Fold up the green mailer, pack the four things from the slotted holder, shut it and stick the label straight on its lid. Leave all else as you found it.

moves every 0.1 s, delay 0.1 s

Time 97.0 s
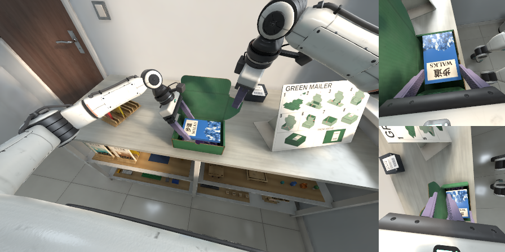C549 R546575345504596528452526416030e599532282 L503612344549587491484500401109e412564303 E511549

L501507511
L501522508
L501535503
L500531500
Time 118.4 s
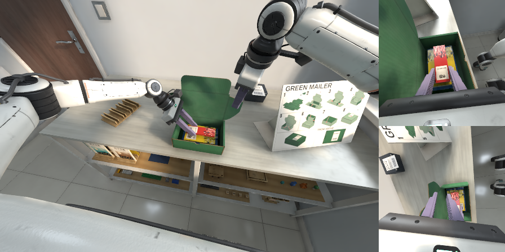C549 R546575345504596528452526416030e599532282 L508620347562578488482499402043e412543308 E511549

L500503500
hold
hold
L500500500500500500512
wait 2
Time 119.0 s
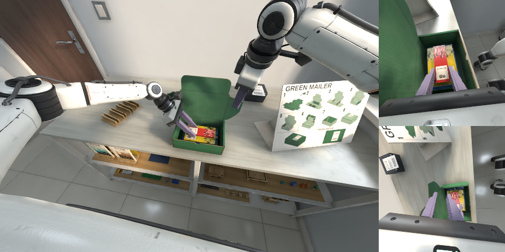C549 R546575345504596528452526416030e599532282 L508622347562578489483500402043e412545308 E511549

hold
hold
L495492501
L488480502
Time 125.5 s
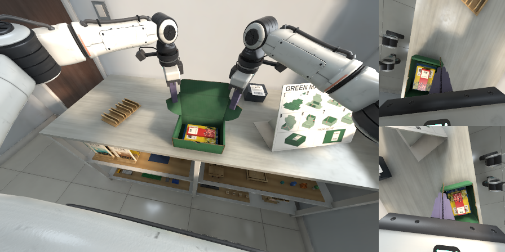C549 R547589354502599511441510420002e589536287 L485589365501599511471490595002e424522312 E511549

R497500497500518502500 L502500496499482498500
R496500497500518502500 L502500496500482498500
R496500497500518502500 L502500496500482498500
R496500498500518502500 L503500497499482498500
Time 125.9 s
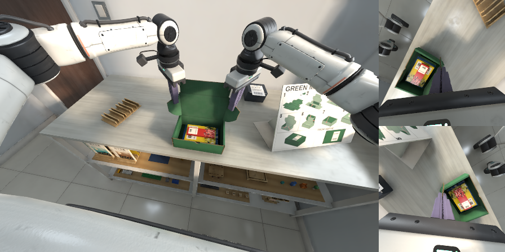C549 R546589353502599511420508440002e589537287 L485589363501599511445492583002e424522311 E511549

R496500498500518502500 L503500497499482498500
R496500498500517502500 L503500497500482498500e500496499
R495500498501517502500 L503500497500483498500
R495500498502518502500 L503500496501483498500
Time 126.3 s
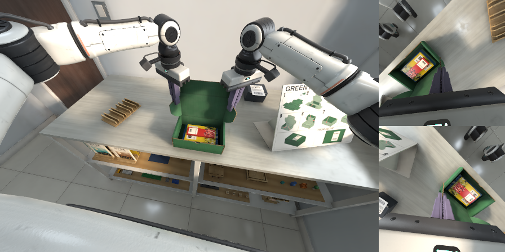C549 R545589352502599510407506464002e588538287 L487589362501599510424494565002e424521311 E511549

R495501497503518502500 L503500496502482497500
R495501497503517502500 L503501495502482497500
R495501497503517502500 L503501496502482497500
R495501496504517503500 L503501495503483496500
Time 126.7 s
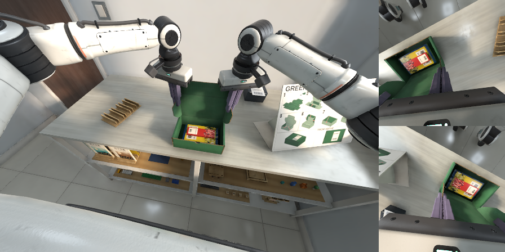C549 R543589351503599514401504491002e589540287 L488589360502599514409496542002e423521311 E511549

R494502495506517503500e508503496 L503502494505484496500e492496497
R494502494507516503500 L503502493506485495500e490495496
R495503494508513502500 L502503492506486495500
R496505493510510501500 L501505492509489495500
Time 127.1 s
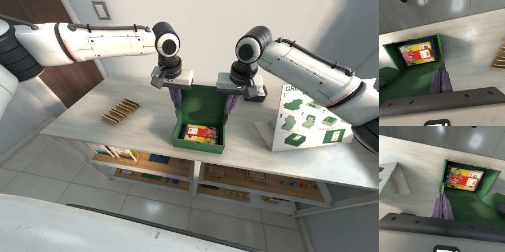C549 R541590348504597523401500516002e593542285 L489590357504597523402500518002e419520310 E511549

R496507490513508501500 L500506489512491496500
R496508487515506499500 L499508487515494496500
R497510487516502498500 L498510487516498496500
R497512487516500497500 L497512488516500497500
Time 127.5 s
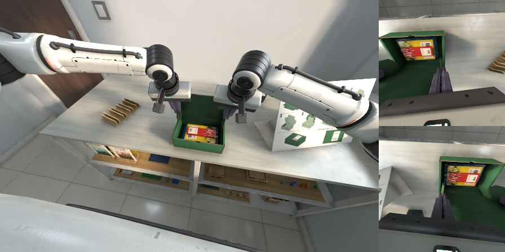C549 R539593344508589544404496526002e599547282 L489593352507589544400505507002e412520307 E511549

R498513488516500497500 L497513488516500498500
R498514489516500497500 L498514489516500498500e500511502
R498514489516499497500 L498514490516500498500
R499512491514499497500 L499512492514500498500
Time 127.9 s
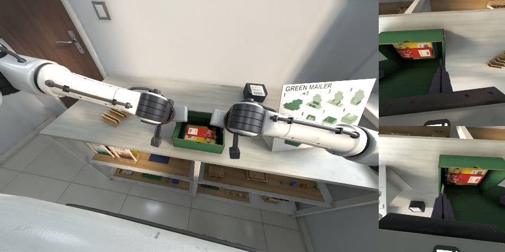C549 R538599339512574566403493524002e603554277 L488599347511574567401507510002e409525307 E511549

R499509494509499498500 L499509494509500499500
R499505497505499499500 L499504497505500500500
L500501499
hold
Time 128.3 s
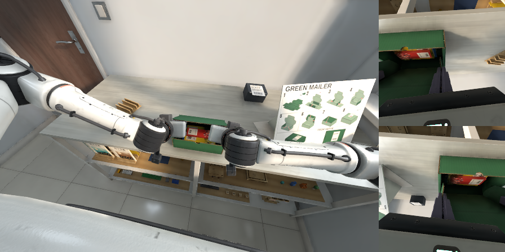C549 R538602337513564576403493522002e604559275 L487603345513564576401507511002e410532308 E511549

R499500499500500500500
Re499497502
hold
hold
L500500500500500500514
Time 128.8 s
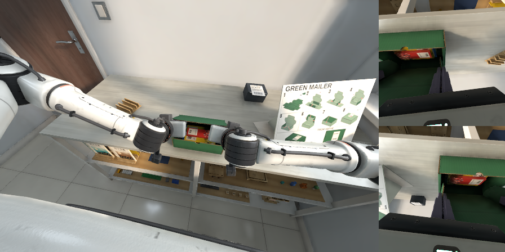C549 R538602337513564575403493523002e604558275 L487602345513564576401507511002e410532308 E511549

hold
hold
hold
hold
L500500500
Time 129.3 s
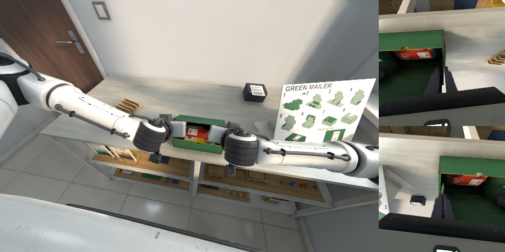C549 R538602337513564575403493523002e603558275 L488602345513564576401507511016e410532308 E511549

L498493491
L495481475e498489498
L493479473
L493488484499499500500
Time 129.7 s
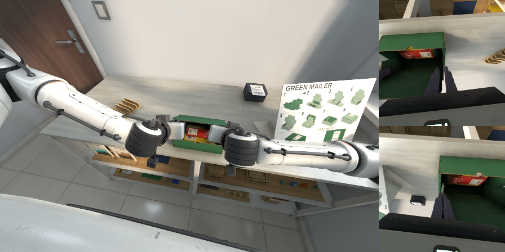C549 R538602337513564575403493523002e603557276 L486596338513564576401507512016e410529308 E511549

L485496497497500500500
L469501504495501501500
L464504508493504499500e443497462
L472504512492510495500e442498451
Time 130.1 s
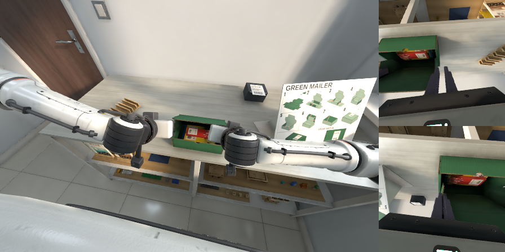C549 R538602336513564575403493523002e603558276 L477595337514568572401507512016e400527302 E511549

L479502513492512494500
L483501511493512494500
L489500509496509494500
L494499506498505496500
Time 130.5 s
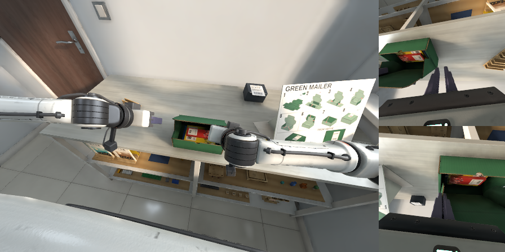C549 R538602337513565575403493523002e603558276 L468597342532574560406518527016e378528281 E511549

hold
L499500501
hold
hold
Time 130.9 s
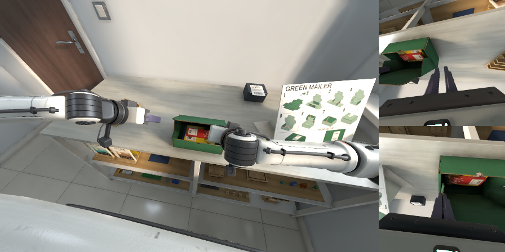C549 R538602337513564575403493523002e603558276 L467596343535573558407521530016e375529277 E511549

L500500500
L501501504497503498540
L503502512493509495540
L505501518492513493540
L505499521492514492540
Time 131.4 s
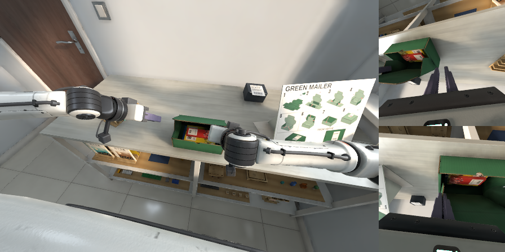C549 R538602337513564575403493523002e603558276 L467597346541575552410526534028e375528276 E511549

L505498519492512492540e507502511
L507498515493510493540
L512499513493511494540
L519496516493512493540
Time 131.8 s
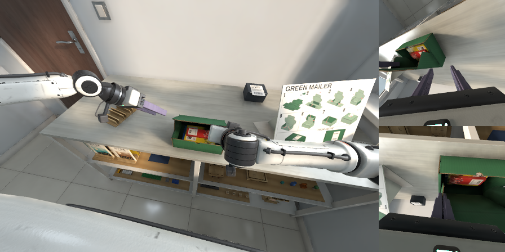C549 R538602336513564575403493523002e603558275 L470597354558574534421541546059e378528281 E511549

L525495518492513492537
L526495518491513492500
L531498515492512493500
L539505511494510494500
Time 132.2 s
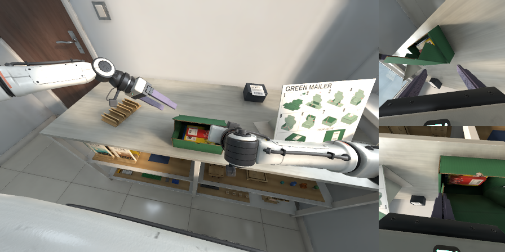C549 R538602336513564575403493523002e603558276 L479595362571570512436555554108e389532294 E511549

L545510508496507495500
L548512507496506496500
L544512505497505496500
L536512503498504497500e534521512
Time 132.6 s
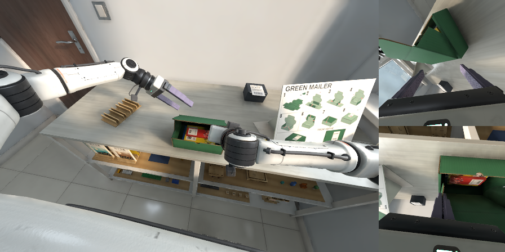C549 R538602336513565575403494523002e603558276 L499598366577564495449565556118e408540307 E511549

L531516500499502499500e527520507
L533526494e523519505
L528526493500499500500e516514502
L515515496e508507501
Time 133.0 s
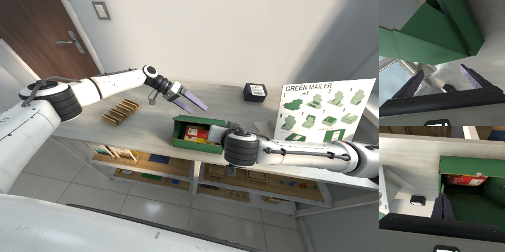C549 R538602337513565575403493523002e603558276 L515606365578562490453568557118e421549311 E511549

L503506496502500500500e498501500
L498502491504503499500
L497501491504503499500
L499501494
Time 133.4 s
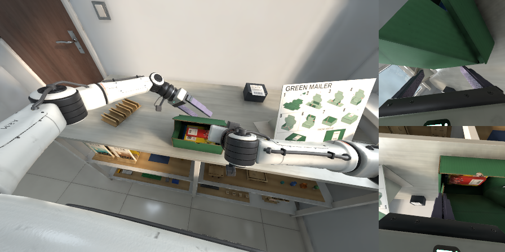C549 R538602337513565575403493523002e603558276 L518610363578562491455566560118e422551310 E511549

hold
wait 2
R500501500500500500514
hold
hold
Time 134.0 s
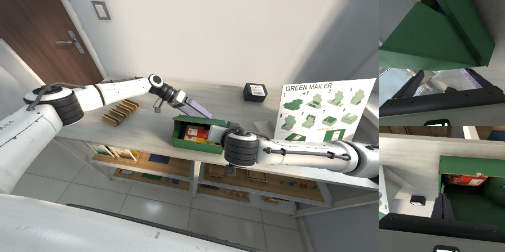C549 R538602337513565575403494523002e603558276 L518611361578562491456566561118e420551310 E511549

hold
R499493492
R495480476 L500500500
R495478472
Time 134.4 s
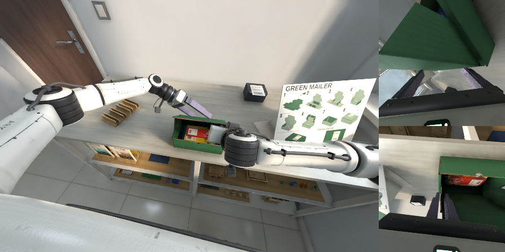C549 R538601335513565575403494523016e603558276 L518611361578561491456566561118e420551310 E511549

R500487482
R512496491498500500500e512495493 L499502498503502500500
R528501493496500501500e527490481 L497504495509507499500
R528504490492500502500 L495506491513511499500
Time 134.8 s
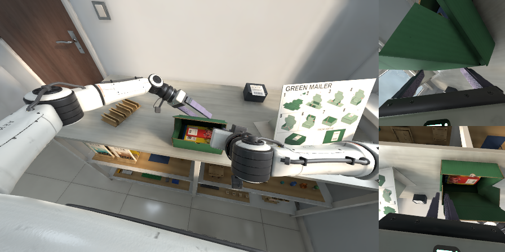C549 R539595326513565575403494522016e605556275 L518610361579561491456565562118e420551310 E511549

R514507486486499502500 L494507490514512499500
R502507484482498502500 L493509491514512499500
R499507484481498502500 L493510492515512499500
R500508483481498502500 L493509493515512499500
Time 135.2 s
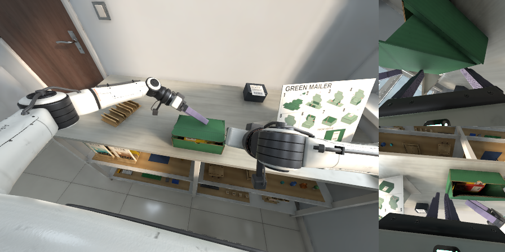C549 R546598321510579561403495522016e614553269 L516612358579561491470551580118e416553308 E511549

R500507482482498502500 L494509494515511499500
R499506485484498502500 L495508495512509499500
R500505489487499501500 L496506497507506500500
R488505493489499501500e490496511
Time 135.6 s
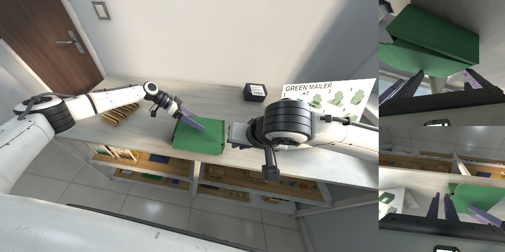C549 R546601313505592538402498520016e614551269 L513615355579561491484534593118e413556306 E511549

R466506497490499502500e471499525
R452507500490499501500
R448508500489498501500
R451507501490499501500e459494525 L500502500501500500500
